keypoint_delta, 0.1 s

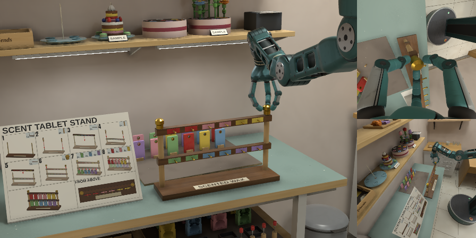R 301 408 1529, 5 96 -27, -34 -24 -91, 31, tips 0 -24 152, 21 12 153, -20 12 152. Base. Camera 667, -1 28 96, 100 3 0

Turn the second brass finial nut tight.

R491500497504495491532504521t500505500i495497500m504498500 B500500500
